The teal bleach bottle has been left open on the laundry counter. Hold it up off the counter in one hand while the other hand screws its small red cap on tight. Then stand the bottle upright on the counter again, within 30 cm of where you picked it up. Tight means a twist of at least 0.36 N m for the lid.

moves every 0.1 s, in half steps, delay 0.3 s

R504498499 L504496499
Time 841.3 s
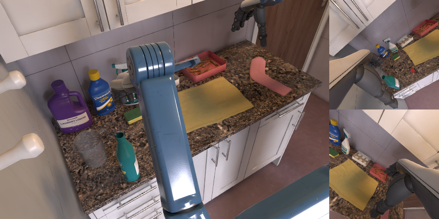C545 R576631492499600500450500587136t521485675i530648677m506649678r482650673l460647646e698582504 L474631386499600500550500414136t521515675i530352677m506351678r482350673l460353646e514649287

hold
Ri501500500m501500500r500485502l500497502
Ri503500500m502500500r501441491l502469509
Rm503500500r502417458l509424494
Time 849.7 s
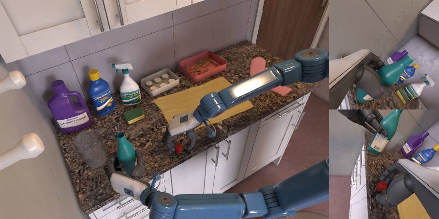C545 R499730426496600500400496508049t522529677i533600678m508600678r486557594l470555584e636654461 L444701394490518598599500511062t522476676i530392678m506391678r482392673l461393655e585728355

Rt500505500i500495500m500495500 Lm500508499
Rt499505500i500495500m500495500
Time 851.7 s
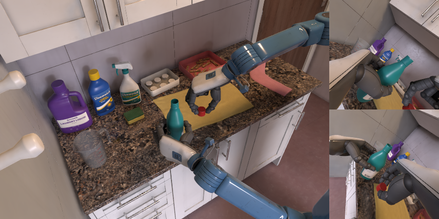C545 R526678439491600502402490514025t522541676i534588678m509588678r486558581l469558573e659627491 L499686423508518598600504491062t521476677i530393678m505392678r482393672l461394655e613735323

R565400530500504500500r500502499 L603496553502514502500e474478411
R567402531500504500500 L605494553502514502500e467478424
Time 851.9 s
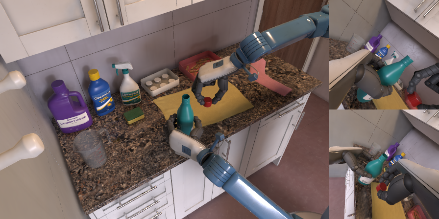C545 R532668443490599502402490516025t522541676i534588678m509588678r486560580l469559573e664621495 L510685429512518598599505487062t521476677i530393678m505392678r482393672l461394655e614733312

R569402533500504500500 L605492553502514502500e465482442
R574412536 L605494553502514502500e469488463
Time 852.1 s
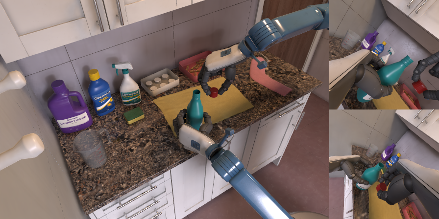C545 R537661445489599503402489517025t522541676i534588678m509588678r486560580l469559572e666619497 L518685433515518597599505484062t521476677i530393678m505392678r482393672l461394655e613732307

R582428538500502498500 L603494553502516502500e481494486
R585458541500502498500 L601494554502516502500e482498498
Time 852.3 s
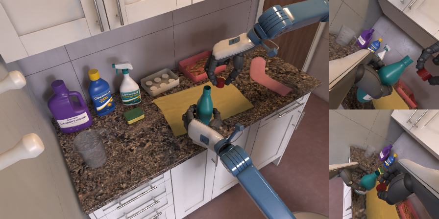C545 R543651448488599503402488518025t522541676i534588678m509588678r486561579l469559572e672614500 L528685438519518597598506480062t521476677i530393678m505392678r482393672l461394655e612730299

R582482538 L599492552500514502500e484500507
R571502533 L590494546500512502500e485504511
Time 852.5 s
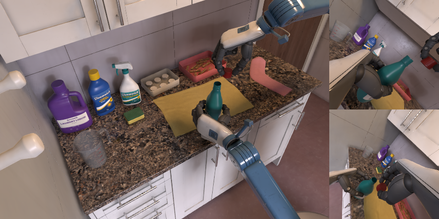C545 R551643452488599503403487519025t522541676i534588678m509588678r486561579l469559572e679609503 L539685443523518596597507476062t521476677i530393678m505392678r482393672l461394655e610729296

R556506526 L578494539502510502500e481502510
R541508519 L563496532502510502500e483504511
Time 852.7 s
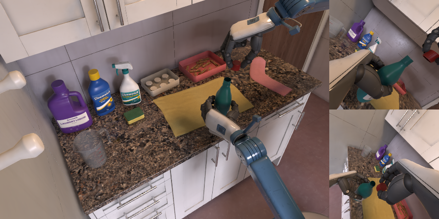C545 R559639456487599504403487520025t522541676i534588678m509588678r486561579l469559572e686607506 L549685449527517595595507471062t521476677i530393678m505392678r482393672l461394655e610729295

R528504512 L552494525e490504516
R516502503 L537494518500506500500
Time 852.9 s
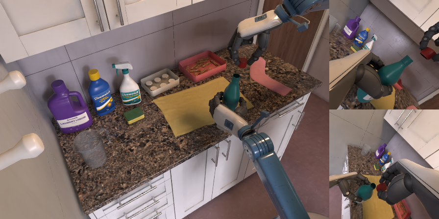C545 R566640459487599504403487520025t522541676i534588678m509588678r486561579l469559572e694608508 L558685453530518594594508468062t522476677i530393678m505392678r482393672l461394655e610729297

L528494512e484500507
L515496505500504502500e481500502
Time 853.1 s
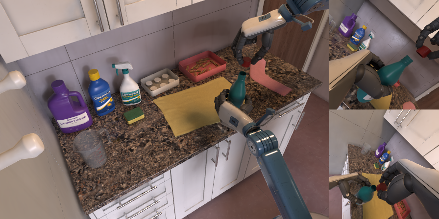C545 R569640461488599504403487520025t522541676i534588678m509588678r486561579l469559572e698609510 L564685457533518593593508465062t522476677i530393678m505392678r482393672l461394655e609730297

hold
hold
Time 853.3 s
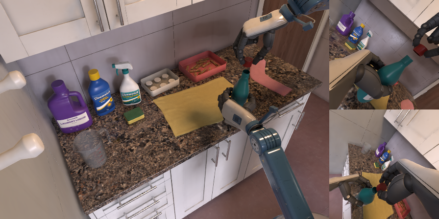C545 R570641461488599503403488520025t522541676i534588678m509588678r486561579l469559572e700609510 L567684459534518592593508464062t522476677i530393678m505392678r482393672l461394655e610730299

hold
R504498499
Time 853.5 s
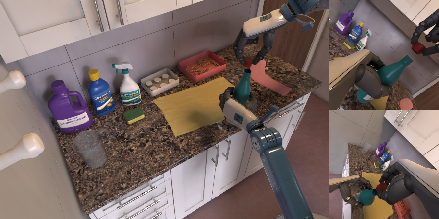C545 R570641461489599503403488520025t522541676i534588678m509588678r486561579l469559572e700609510 L569684459535518592593509463062t522476677i530393678m505392678r482393672l461394655e608730299

R506500499
R506504499496500499500
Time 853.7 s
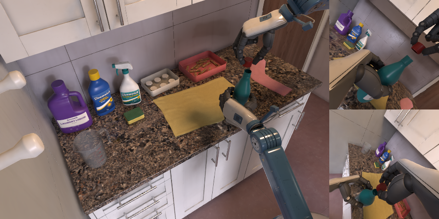C545 R570641461489599504403488520025t522541676i534588678m509588678r486561579l469559572e700609510 L568684459535518592592509463062t522476677i530393678m505392678r482393672l461394655e608730298

R508508500492500498500
R508508500492500498500
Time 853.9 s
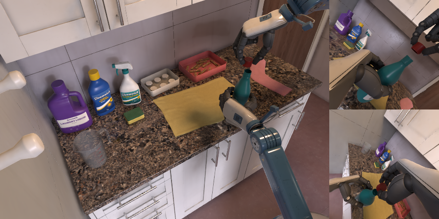C545 R570641461489599504403488520025t522541676i534588678m509588678r486561579l469559572e700609510 L568684459535518592592509463062t522476677i530393678m505392678r482393672l461394655e608730298

R508508500492500498500
R508508500492498498500t501525492i497486495
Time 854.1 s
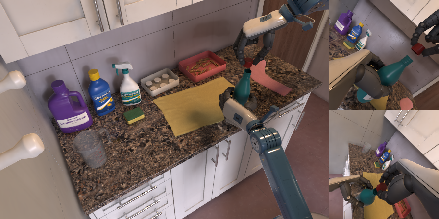C545 R570642461489599502403489520025t522541676i534588678m509588678r486561579l469559572e700609510 L568684459535518592592509463062t522476677i530393678m505392678r482393672l461394655e608730298

R508508500493498496500
R506508501490500498500
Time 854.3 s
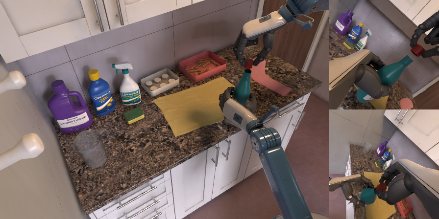C545 R571643461490599499403490520025t522541676i534588678m509588678r486561579l469559572e701611510 L568684459535518592592509463062t522476677i530393678m505392678r482393672l461394655e608730298

R503508505484500497500
R500510508480498496500
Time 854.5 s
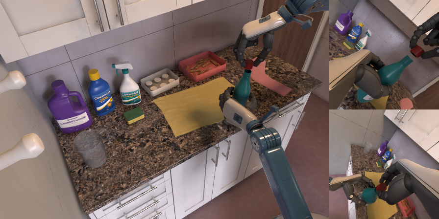C545 R572644461491600496402492520025t521541676i534588678m509588678r486561579l469559572e702613511 L568684459535518592592509463062t522476677i530393678m505392678r482393672l461394655e608730298

R500508508480498496500
R501508504
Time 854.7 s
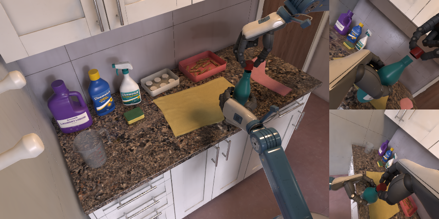C545 R572645461492599493402493520025t521541676i534587678m509588678r486561579l469559572e702613511 L568684459535518592592509463062t522476677i530393678m505392678r482393672l461394655e608730298

R504504499
R506502493
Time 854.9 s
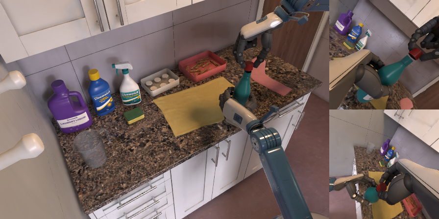C545 R571646462494599486402497520025t521541676i534587678m509588678r486561579l469559572e703616511 L568684459535518592592509463062t522476677i530393678m505392678r482393672l461394655e608730298

R506500489 Lt503474495i499514498m501508498
R505498487504500501500
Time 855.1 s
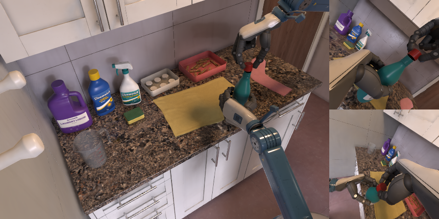C545 R571647463494598482402498520025t521541676i534587678m509588678r486561579l469559572e703618511 L568685459535518592592509463062t522476677i530393678m505392678r482393672l461394655e608730298

R505498487508500502500
R504500489516502503500
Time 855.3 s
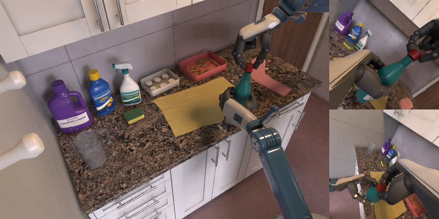C545 R572648462494598482402498520025t521541676i534587678m509588678r486561579l469559572e703618511 L568684459535518592592509463062t522476677i529393678m505392678r482393672l461394655e608730298

R504502489522502505500
R505502485527502506500
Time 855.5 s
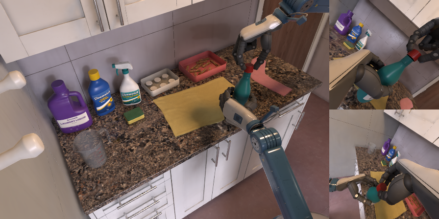C545 R572648461494598484402497520025t521541676i534587678m509588678r486561579l469559572e703618511 L569684459535518592592509463062t522476677i529393678m506392678r482393672l461394655e608730298

R505502487525502505500
R504504493520502504500
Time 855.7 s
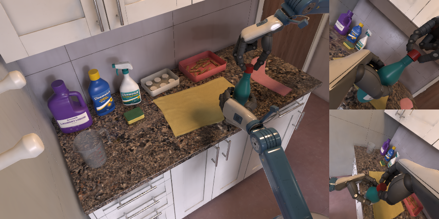C545 R572648460493599490402495520025t521541676i534587678m509588678r486561579l469559572e702617511 L568685459535518592592509463062t521476677i529393678m506392678r482393672l461394655e608730298

R502506498512500502500
R504510501
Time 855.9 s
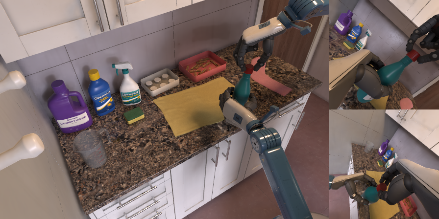C545 R572648459490600499403491520025t521541676i534587678m509588678r486561579l469559572e701614511 L568684459535518592592509463062t521476677i529393678m506392678r482393672l461394655e608730298

R504512501
R504510501
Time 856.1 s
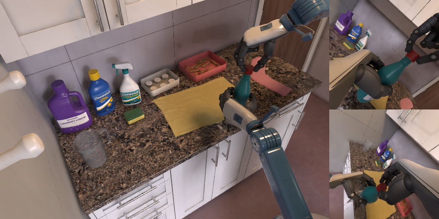C545 R572649459489599505403488521025t521541676i534587678m509588678r486561579l469559572e700613510 L568684459535518592592509463062t522476677i529393678m506392678r482393672l461394655e608730298

R502508500
R502508498
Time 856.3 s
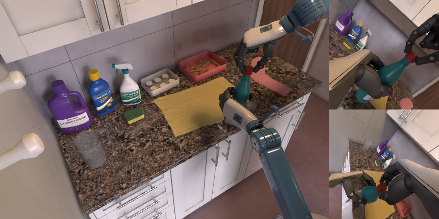C545 R572650460489599506403488520025t521541676i534587678m509588678r486561579l469559572e700613510 L568684459535518592592509463062t522476677i529393678m506392678r482393672l461394655e608730298

R502508498
R502504498
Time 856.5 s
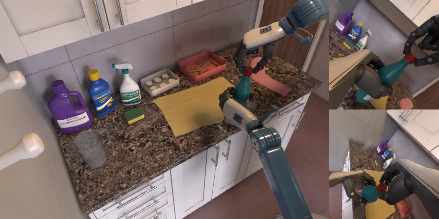C545 R572652460489599506403488520025t521541676i534587678m509588678r486561579l469559572e700614511 L568684459535518592592509463062t522476677i529393678m506392678r482393672l461394655e608730298

R502502498
hold
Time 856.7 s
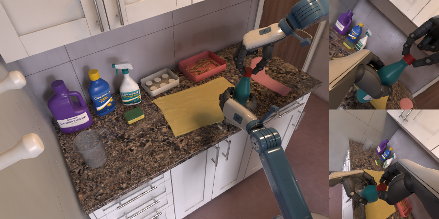C545 R571653460489599506403488520025t521541676i534587678m509588678r486561579l469559572e700614511 L568684459535518592592509463062t521476677i529393678m506392678r482393672l461394655e608730298

hold
hold
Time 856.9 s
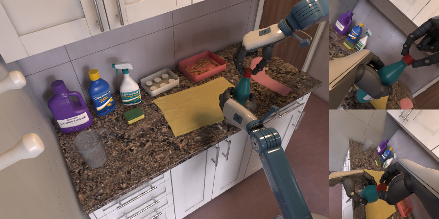C545 R571653460489599506403488520025t521541676i534587678m509588678r486561579l469559572e700615511 L568685459535518592592509463062t521476677i529393678m506392678r482393672l461394655e608730298

R504498499500522500500
R504500499498546502500
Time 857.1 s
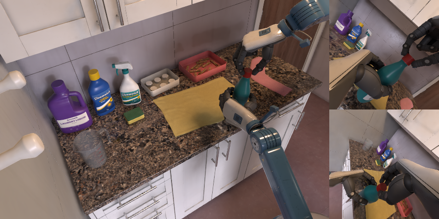C545 R571653460489599506403488520025t521541676i534587678m509588678r486561579l469559572e700615511 L568685459535518592592509463062t521476677i529393678m506392678r482393672l461394655e608730298

R502500498495572503500t504525493
R500500498493586503500
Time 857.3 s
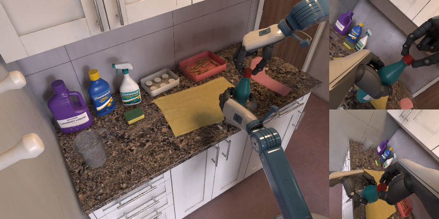C545 R571653460489599506403488521025t520541676i534587678m509588678r486561579l469559572e700615511 L568685459535518592592509463062t521476677i529393678m506392678r482393672l461394655e608730298

R500500498494600501500
R500500498494608501500
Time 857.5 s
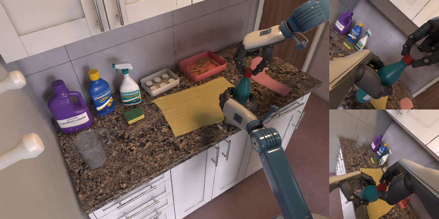C545 R572653460489599506409488539025t520541676i534587678m509588678r486561579l469559572e697614510 L569685459535518592592509463062t521476677i529393678m506392678r482393672l461394655e608730298

R500498498496604499500e381494444
R500500498496590499500e405468447
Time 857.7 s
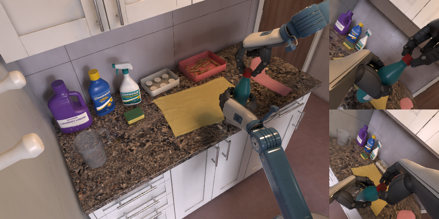C545 R571653460490599505426489566025t520541676i534587678m509588678r486561579l469559572e690612508 L569685459535518592592509463062t521476677i529393678m506392678r482393672l461394655e608730298

R502500500497580497500e429414448
R505498503496582499500e441370440
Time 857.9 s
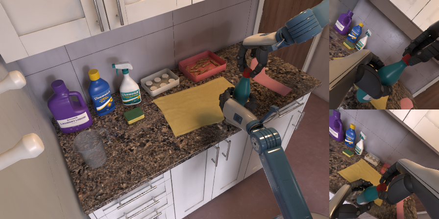C545 R571654460491599505455491589025t520541676i534587678m509588678r486561579l469559572e679610503 L568685459535518592592509463062t521476677i528393678m506392678r482393672l461394655e608730298

R506496501496592499500e440368428 L504492499502500500500
R504496501494602501500e441388422
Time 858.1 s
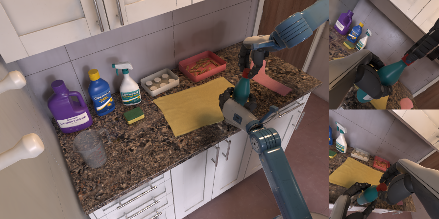C545 R571654460492600505483493598025t520541676i534587677m509588677r486561579l469559572e670609498 L568685459535518592592509463062t521476677i528393678m506392678r482393672l461394655e608730298

R502498500492610500500e441414420
R503498503490614500500e448442430
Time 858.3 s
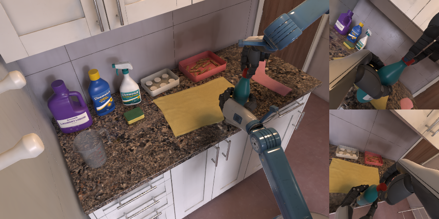C545 R571654461493600505512496599025t520541676i533587677m509588677r486561579l469559572e664596493 L568685459535518592592509463062t521476677i528393678m506392678r482393672l461394655e608730298

R505496503489614502500e456470448 L504494499
R505496503489614502500e468496469
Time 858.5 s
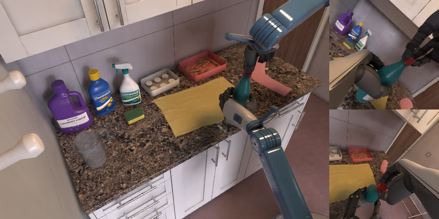C545 R571654460494600505546499589025t520541676i533587677m509588677r486561579l469559572e659585486 L568685459535518592592509463062t521476677i528393678m506392678r482393672l461394655e608730298

R506498501489614502500
R506498499489616504500 Li501514498m500509497r500503500
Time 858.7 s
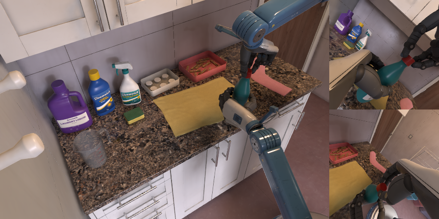C545 R571654460495600504577502564025t520541676i533587677m509588678r486561579l469559572e654578479 L568685459535518592592509463062t520476677i528393678m506392678r482393672l461394655e608730299

R506500499489614504500e511536527
R506498501489614504500
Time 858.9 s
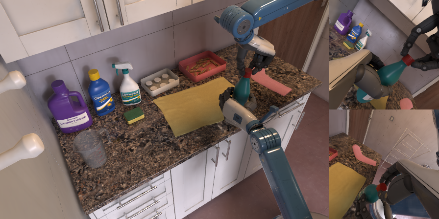C545 R572654461495600503598505519025t520541676i533587677m509588678r486561579l469559572e650577475 L568684459535518592592509463062t521476677i528393678m506392678r482393672l461394655e608730299

R506498499489614506500
R506498499489608506500e564512556
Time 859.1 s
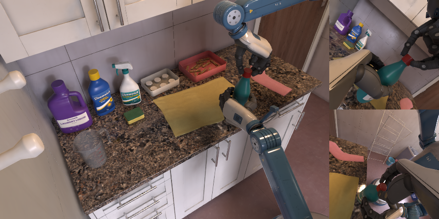C545 R572654460494600502599506489025t520541676i533587677m509588678r486561579l469559572e651579476 L568685459535518592592509463062t521476677i529393678m506392678r482393672l461394655e608730299

R506498499489590506500
R506496499491570504500
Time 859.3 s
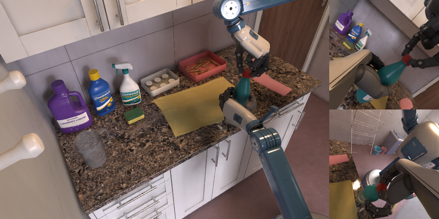C545 R572654460494600502587506452025t520541676i533587677m509588677r486561579l469559572e653581480 L568685459535518592592509463062t521476677i529393678m505392678r482393672l461394655e608730299

R505498497493554505500
R504498499493546505500
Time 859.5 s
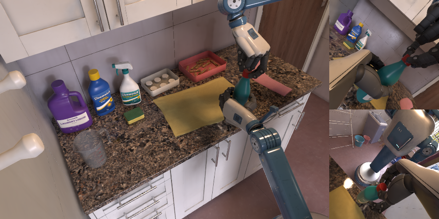C545 R572654460493600502564506424025t520541676i533587677m509588677r486561579l469559572e659582485 L568685459535518592592509463062t521476677i529393678m505392678r482393672l461394655e608730298

R504498499493544505500
R504498501495544505500
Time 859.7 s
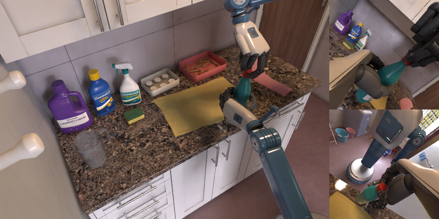C545 R572654460492600501546505411025t520541676i533587677m509588678r486561579l469559572e665581489 L569685459535518592592509463062t521476677i529393678m505392678r482393672l461394655e608730298

R504498499495542505500
R504498499495542503500
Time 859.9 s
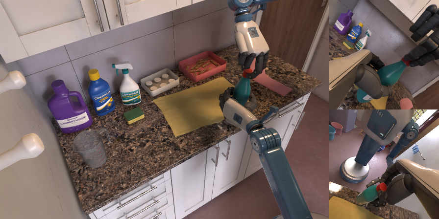C545 R572654460492600501532504405025t520541676i533587677m509588678r486561579l469559572e670581492 L568685459535518592592509463062t521476677i529393678m505392678r482393672l461394655e608730298

R504498499495538503500t506526492
R504498499497534503500
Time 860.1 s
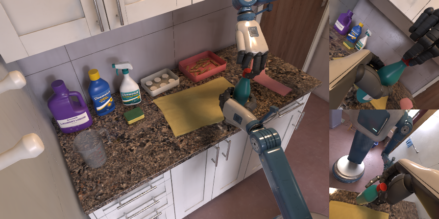C545 R572654460491600501517503402025t520541676i534587677m509588678r486561579l469559572e674580494 L568685459535518592592509463062t521476677i529393678m505392678r482393672l461394655e608730298

R504498499497532503500t509526492i497488496m500486494
R504498499497532503500
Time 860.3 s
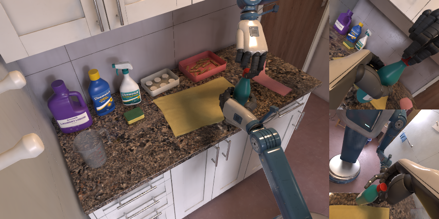C545 R572654460491600501503501400025t518541676i534586677m509589678r486561579l469559572e679579496 L569685459536518592592509462062t521476677i529393678m505392678r482393673l461394655e607730298

R504498499495534503500e533486507
R504498499497532503500t512526492
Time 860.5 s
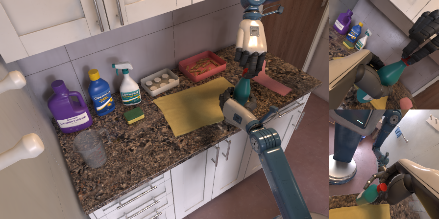C545 R572654460490599501493501400025t516541676i534586677m509589678r486561579l469559572e682578497 L569685459536518592592509462062t521476677i529393678m505392678r482393673l461394655e607730298

R504496501498524502500
R504498499500516502500t514527493i498489497
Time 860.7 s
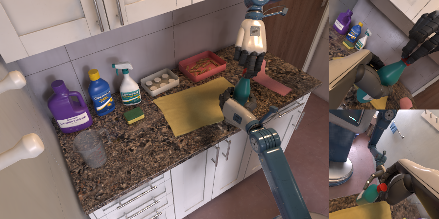C545 R572654460490599501482500402025t516541676i533586677m510589678r486561579l469559572e686577498 L569685459536518592592509462062t521475677i529393678m505392678r482393673l461394655e607730298

R502498498500500500500 L502496498500498500500
Rt516527492
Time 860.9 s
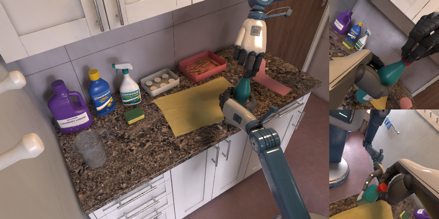C545 R572654460489599502472499404025t515540676i533585677m510589678r486561579l469559572e689575498 L569685459536518591592509462062t521475676i529392678m505392678r482393673l461394655e606730298

hold
R504498499
